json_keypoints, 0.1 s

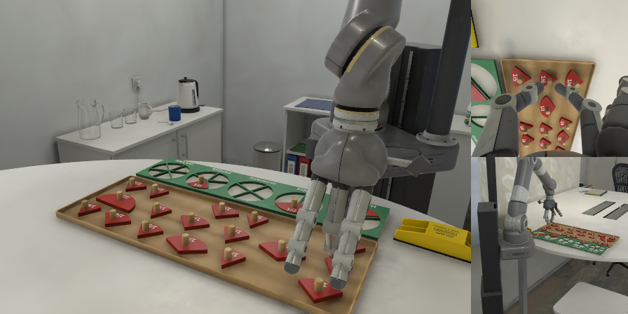R 364 443 63, 4 4 -100, 71 70 5, 21, tips 0 -23 176, 30 125 157, 0 21 179, -30 124 157. Base. Camera 666 904 393, -26 -90 -35, -96 27 1
{"arm": {"points": [359.7, 438.7, 182.9, 349.6, 429.0, 62.0, 378.3, 457.6, 64.1], "thumb": [0.0, -23.2, 176.4], "index": [30.3, 124.6, 156.9], "middle": [0.0, 20.7, 178.6], "ring": [-30.3, 124.4, 157.2]}, "base": [0.0, 0.0, 0.000]}

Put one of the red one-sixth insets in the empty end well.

{"arm": {"points": [359.3, 438.7, 180.4, 350.3, 429.3, 59.4, 379.2, 458.4, 62.0], "thumb": [0.0, -22.5, 176.4], "index": [30.3, 124.6, 156.8], "ring": [-30.3, 123.7, 157.5]}, "base": [0.1, 0.0, 0.000]}
